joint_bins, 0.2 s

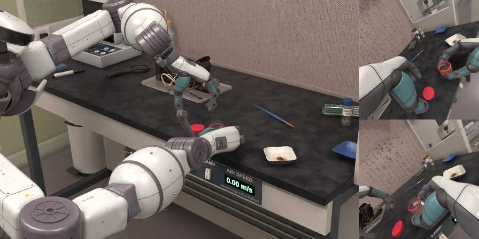R joints 118 50 -89 111 -110 14 -91, 759 46 36, -13 92 -37, 99 13 0, 44, tips 23 23 153, 30 87 154, 6 88 155. L joints 144 50 -94 124 68 -91 88, 693 152 81, -1 1 -100, -96 -27 0, 73, tips 21 -9 153, 34 -102 155, 9 -103 154. Torso joints 275. Camera 749 -1368 744, -6 91 -42, 100 5 -5

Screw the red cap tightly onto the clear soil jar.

128 128 128 128 128 128 128 63 128 128 128 128 128 128 128 128 128 126 127 130 128 127 127 127 148 128 127 128 128 129 128 128 129 128 128
